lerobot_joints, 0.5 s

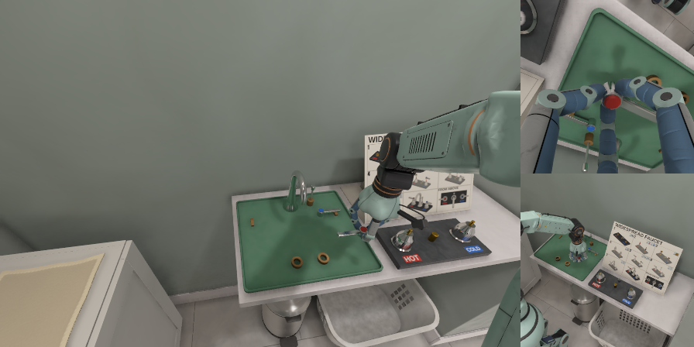R joints 21 5 113 5 54 -114, 368 -141 117, 0 1 -100, 0 100 1, 15, tips 0 -11 145, 16 9 146, -14 9 146. Torso joints 235. Base. Camera 59 196 604, 77 -12 -63, -16 -99 0
{"j1.pos": 21.4, "j2.pos": 4.6, "j3.pos": 112.8, "j4.pos": 4.9, "j5.pos": 53.8, "j6.pos": -113.9, "grip.pos": 10, "thumb_x.pos": 0.0, "thumb_y.pos": -11.0, "thumb_z.pos": 145.1, "index_x.pos": 16.5, "index_y.pos": 8.9, "index_z.pos": 146.1, "middle_x.pos": -13.7, "middle_y.pos": 8.5, "middle_z.pos": 145.8, "t1.pos": 235.1, "forward.pos": 0.0, "left.pos": 0.0, "turn_left.pos": 0.0}

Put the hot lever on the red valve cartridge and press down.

{"j1.pos": 35.9, "j2.pos": 10.9, "j3.pos": 100.6, "j4.pos": 6.4, "j5.pos": 60.9, "j6.pos": -128.5, "grip.pos": 15, "thumb_x.pos": 0.0, "thumb_y.pos": 13.1, "thumb_z.pos": 129.4, "index_x.pos": -18.3, "index_y.pos": -10.8, "index_z.pos": 117.6, "middle_x.pos": 21.1, "middle_y.pos": -8.7, "middle_z.pos": 118.8, "t1.pos": 235.1, "forward.pos": 0.0, "left.pos": 0.0, "turn_left.pos": 0.0}
